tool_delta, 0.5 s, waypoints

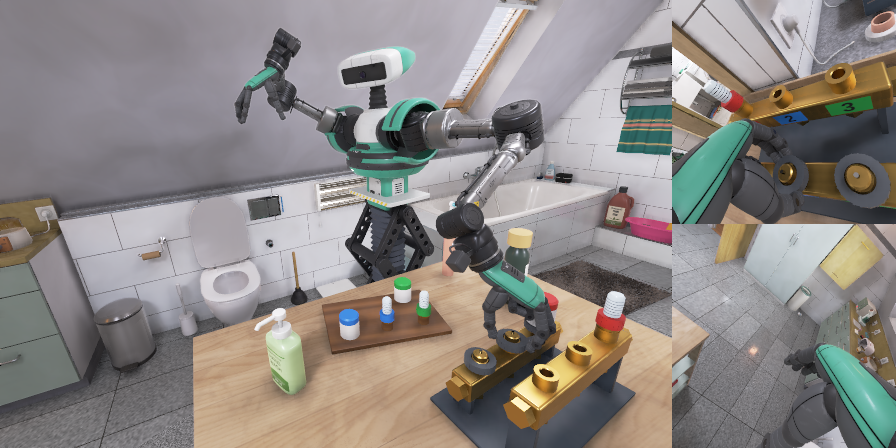R -212 -3 949, 0 100 0, -89 0 -46, 96, tips 15 -12 123, 21 106 124, 4 106 125, -13 107 122, -28 104 102. L 282 387 441, 0 100 0, -86 0 51, 41, tips 16 -18 124, 24 -74 125, 6 -73 126, -10 -40 60, -21 -39 55. Base. Camera 1393, -2 34 94, 100 7 0

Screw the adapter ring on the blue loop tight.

R500500500 L500501500499501611486t500491499i500505499m500506499r500498496l500499497 B500500499
